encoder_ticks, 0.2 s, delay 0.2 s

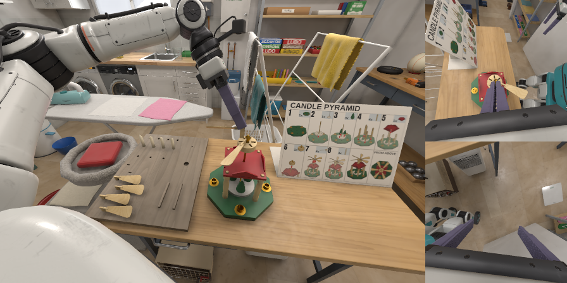R joints 50 124 -57 133 -75 75 -167, 222 -458 133, 0 0 -100, 1 -100 0, 128. L joints 117 52 -100 91 131 -79 -23, 485 165 288, 3 -54 -84, -89 -40 23, 3. Torso joints 391. Base. Head 31 39. Camera 143 45 512, 66 40 -63, 52 -85 0
2620,3458,1398,3562,1191,2896,146,128,3377,2638,905,3081,3533,1155,1784,3,391,0,0,2048,2405,2491

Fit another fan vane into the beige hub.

2620,3459,1397,3562,1191,2896,146,128,3366,2640,906,3080,3535,1156,1774,0,391,0,0,2048,2403,2491
